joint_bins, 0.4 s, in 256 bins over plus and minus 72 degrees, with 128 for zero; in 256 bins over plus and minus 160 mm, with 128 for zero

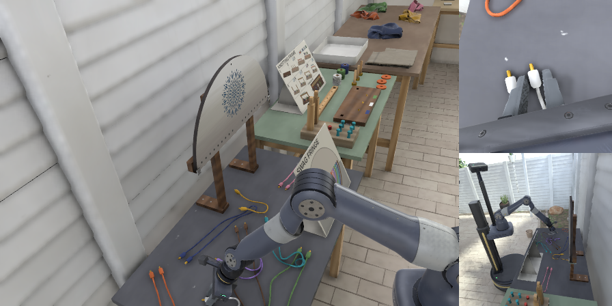R joints 13 73 65 36 15 -50, 700 -108 16, 50 5 -86, 8 -100 0, 23. Torso joints 511. Base. Camera 483 539 1040, 12 -81 -57, -99 -7 -10

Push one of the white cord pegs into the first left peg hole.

128 128 128 128 128 128 0 128 128 128 128
